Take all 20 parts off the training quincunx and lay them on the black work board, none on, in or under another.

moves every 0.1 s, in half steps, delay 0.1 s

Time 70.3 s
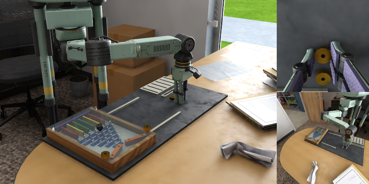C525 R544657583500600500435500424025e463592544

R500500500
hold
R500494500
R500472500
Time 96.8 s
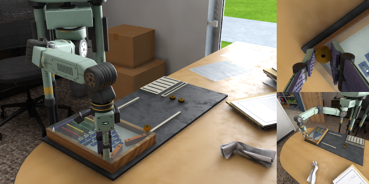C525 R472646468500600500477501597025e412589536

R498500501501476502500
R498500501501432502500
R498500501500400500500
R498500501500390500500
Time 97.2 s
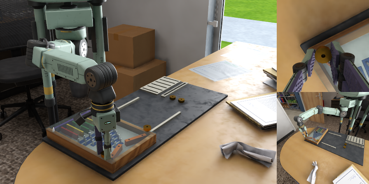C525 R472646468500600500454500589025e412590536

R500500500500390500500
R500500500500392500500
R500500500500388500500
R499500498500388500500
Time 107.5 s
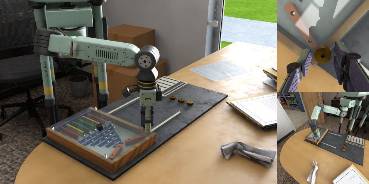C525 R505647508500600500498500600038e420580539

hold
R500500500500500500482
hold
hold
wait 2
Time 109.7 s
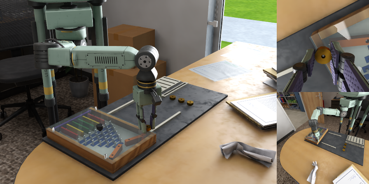C525 R505647508500600500413500451025e419591535

R500500500500392500500
R502500499500388500500
R502500499500390500500
R502500499500392500500
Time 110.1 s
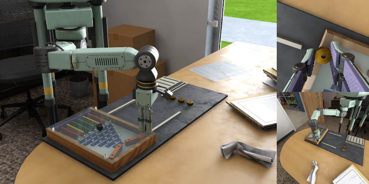C525 R505647508500600500476500403025e419594535

R502500499500392500500
R502500499500390500500
R502500499500392500500
R502500499502390499500
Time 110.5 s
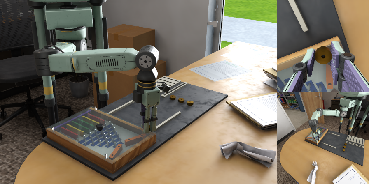C525 R505647508499600500554500416025e419597534

R502500499502390499500
R502500499500390500500
R503500501500392500500
R503500501500390500500
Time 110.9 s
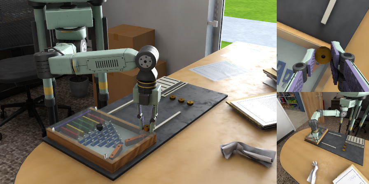C525 R505647508499600500598501482025e420599534

R503500501500388500500e503514498
R503500501502390499500
R503500501502390499500
R503500501500416500500
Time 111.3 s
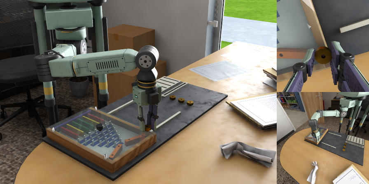C525 R505647508500600500580501560025e420601534

R501500502500458500500
R501500502500490500500
hold
hold
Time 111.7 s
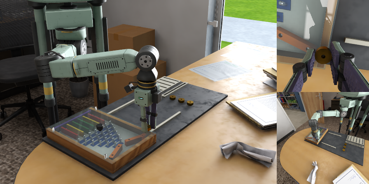C525 R505646507499600500552501586025e420601533

R501500502500500500515
R501500502500500500511
hold
hold
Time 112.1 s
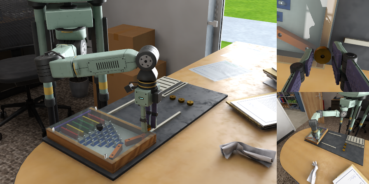C525 R505647508500600500551500586035e420601533

hold
hold
R500500500500526500500
R500500500500570500500
R500498500500600500500
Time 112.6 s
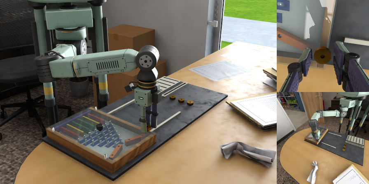C525 R505647508499600500557501582036e420601533

R500500500500610500500
R500500500499612498500
R500500500500610500500
R500500500500612500500e500498500
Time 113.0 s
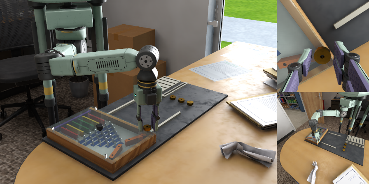C525 R505646508500600500599500517036e420599534

R500500500500612500500
R500500500500612500500
R500500500500612500500
R500500500500610500500
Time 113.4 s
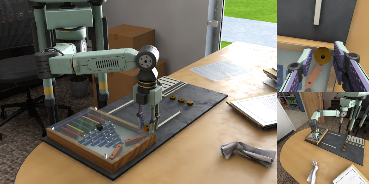C525 R505646508499600500579501438036e420598534

R500500500500612500500
R500500500500610500500
R500500500500614500500
R500500500499612498500
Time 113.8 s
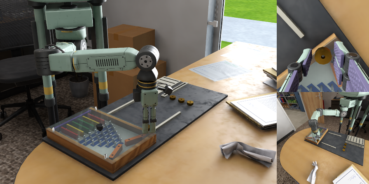C525 R505646508500600500508500400036e420595534

R500500500500612500500
R500500500500610500500
R500500500500610500500e501490502
R500500500500612500500
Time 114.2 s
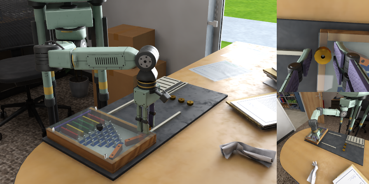C525 R505646508500600500431500427036e419592535

R500500500500612500500
R500498500500612500500
R500498500500612500500
R500500500500588500500
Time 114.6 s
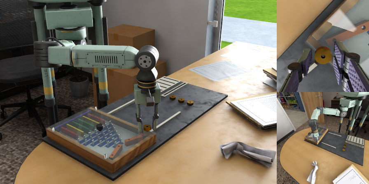C525 R505646508500600500400500502036e419589536

R500500500500542500500
R500500500500510500500
hold
R500500500500500500500
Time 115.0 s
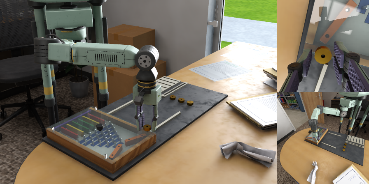C525 R505646508500600500409500541036e419587536

hold
hold
R500500500500500500484
hold
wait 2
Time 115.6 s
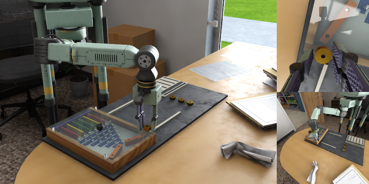C525 R505646508500600500409500541029e419587536

hold
hold
R500500500500500500493
R500500500500500500504
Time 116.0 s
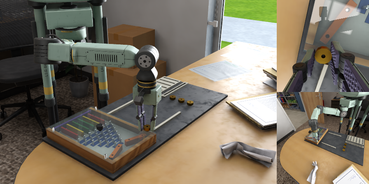C525 R505646508500600500409500541025e419587536

R500500500500474500500
R500500500500430500500
R500500500500400500500
R500500500500390500500
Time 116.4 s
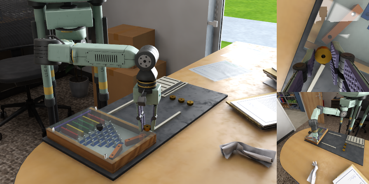C525 R505646508500600500402500518025e419588536

R500500500500388500500
R500500500500388500500
R500500500500390500500
R500500500500390500500
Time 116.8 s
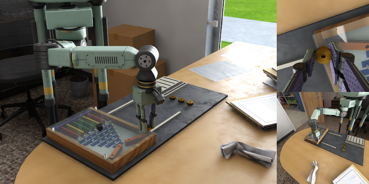C525 R505646508500600500421500439025e419592535

R500500500500388500500
R502500499500388500500
R502500499500388500500
R502500499500388500500
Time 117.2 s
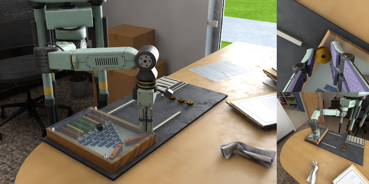C525 R505646508500600500491500400025e419595535

R502500499500390500500
R502500499500388500500e501518497
R502500499502388499500
R502500499502390499500
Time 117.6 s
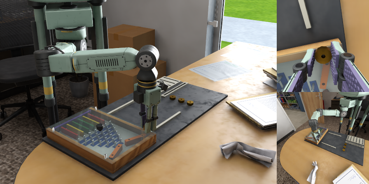C525 R505646508499600500568500427025e420597534

R502500499500388500500
R503500501500388500500
R503500501500388500500
R503500501502388499500
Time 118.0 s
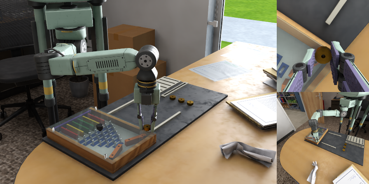C525 R505646508499600500600501500025e420600534

R501500502502388499500
R501500502500388500500
R501500502500412500500
R501500502500460500500
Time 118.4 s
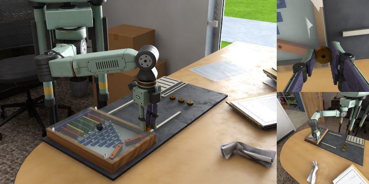C525 R505646508500600500566501575025e420601533

hold
hold
R501500502500500500515
R501500502500500500511
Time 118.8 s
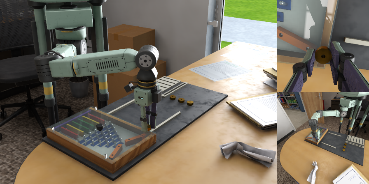C525 R505646507500600500552501586025e420601533

hold
hold
R500500500500508500500
R500500500500546500500
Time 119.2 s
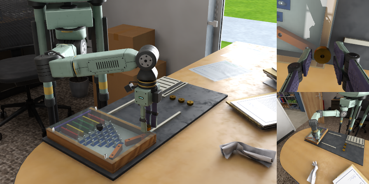C525 R505646508500600500551501586036e420601533

R500500500500588500500
R500500500500608500500
R500500500500610500500e500502500
R499500498500614500500
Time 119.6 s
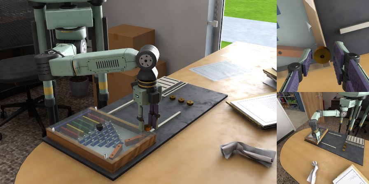C525 R505646508500600500588501548036e420600534

R500500500500614500500
R500500500500610500500
R500500500500608500500
R500500500500612500500
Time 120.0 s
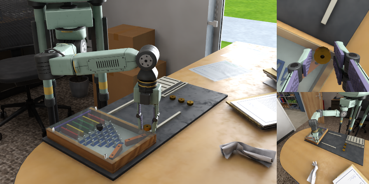C525 R505646508499600500594501466036e420599534

R500500500499614498500
R500500500499610498500
R498500501500610500500
R500500500500608500500
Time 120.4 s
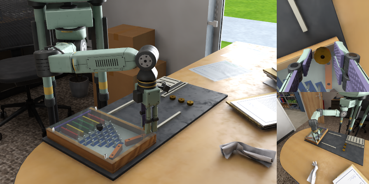C525 R505646508500600500537500407036e419597534

R500500500500610500500
R500500500500610500500
R500500500500610500500
R500500500500612500500
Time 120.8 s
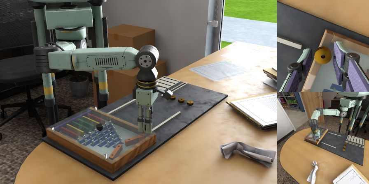C525 R505646508500600500457500410036e419594535

R500500500500614500500
R500500500500612500500e499490503
R500498500500610500500
R500500500500610500500
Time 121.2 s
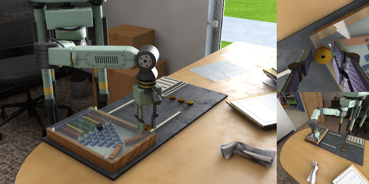C525 R505646508500600500404500472036e419591535

R500500500500606500500
R500500500500566500500
R500500500500524500500
hold
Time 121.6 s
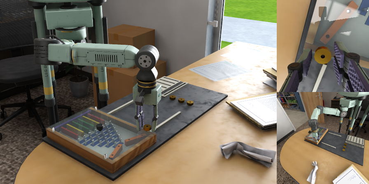C525 R505646508500600500408500539036e419588536

hold
R500500500500498500484
hold
hold
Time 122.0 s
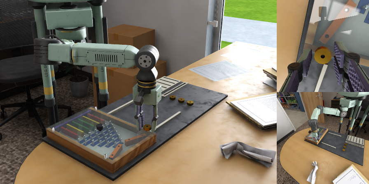C525 R505646508500600500409500541035e419588536

hold
hold
hold
R500500500500500500493
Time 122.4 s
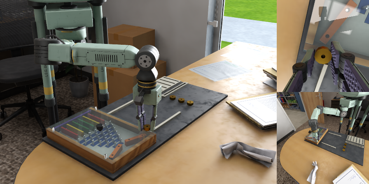C525 R505646508500600500409500540026e419588536

R500500500500500500504
R500500500500492500500
R500500500500454500500
R500498500500412500500
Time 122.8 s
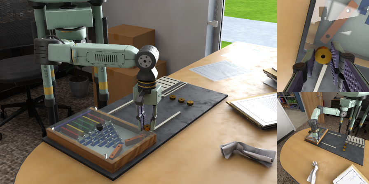C525 R505646508500600500406500535025e419588536

R500498500500392500500
R500500500500388500500
R500500500500388500500
R500498500500388500500
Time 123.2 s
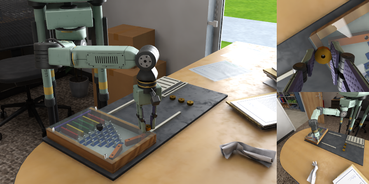C525 R505646508500600500409500458025e419591535

R500498500500388500500
R500498500500388500500
R500498500500388500500
R500500500500390500500
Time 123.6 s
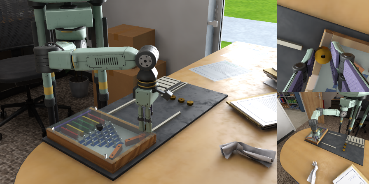C525 R505646508500600500471500404025e419594535

R502500499500390500500
R502498499502386499500
R502498499502386499500
R502500499500390500500
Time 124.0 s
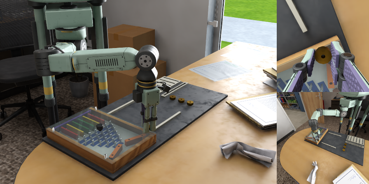C525 R505646508500600500552500414025e419596534

R502500499500390500500
R503498501500388500500
R503500501502390499500e499516498
R501500502502390499500
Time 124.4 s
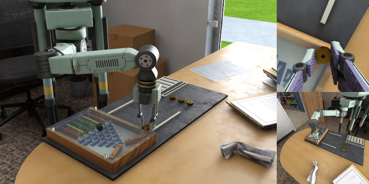C525 R505646508499600500598501480025e420598534

R501500502500388500500
R501500502500388500500
R501500502502388499500
R501500502502394499500
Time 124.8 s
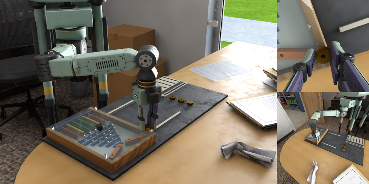C525 R505646508500600500581501559025e420601534

R501500502500434500500
hold
hold
hold
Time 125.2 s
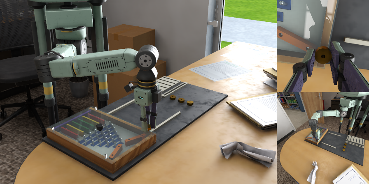C525 R505646508500600499552500586025e420601533

R501500502500500500514
R501500502500500500511
hold
hold
hold
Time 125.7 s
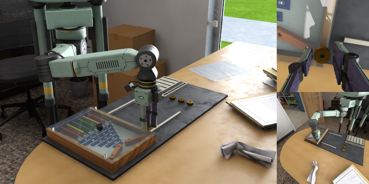C525 R505646508500600499551501586037e420601533

hold
R500500500500524500500
R500500500500568500500
R500498500500602500500
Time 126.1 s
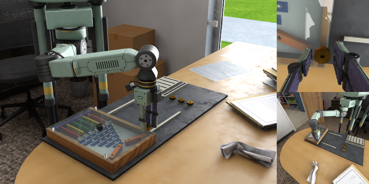C525 R505646508500600499562501578036e420601533

R500498500500612500500e498498501
R500500500500612500500
R500502500502612499500
R500500500500612500500
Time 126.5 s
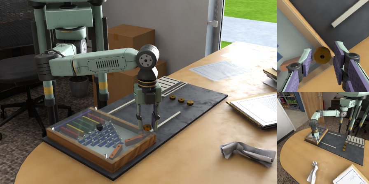C525 R505646508500600500600500507036e420600534

R497500499500610500500
R500500500500612500500
R500500500500612500500
R500500500500612500500
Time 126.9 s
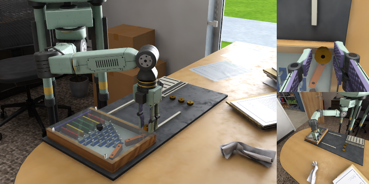C525 R505646508500600500572500430036e420598534

R500500500500608500500
R500500500500610500500
R500500500500610500500e497494502
R500500500500612500500
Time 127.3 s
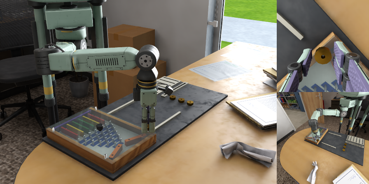C525 R505646508500600500497500400036e420595534

R500500500500610500500
R500500500500610500500
R500500500500612500500
R500500500500612500500
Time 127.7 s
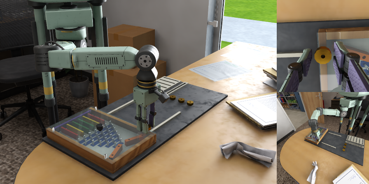C525 R505646508500600500425500434036e419593535

R500500500500612500500
R500498500498610501500
R500500500500612500500e499488503
R501500502500610500500
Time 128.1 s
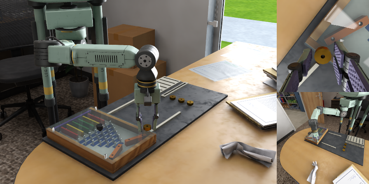C525 R505646508500600500401500511036e419589536

R500500500500612500500
R500498500500588500500
R500500500500544500500
hold
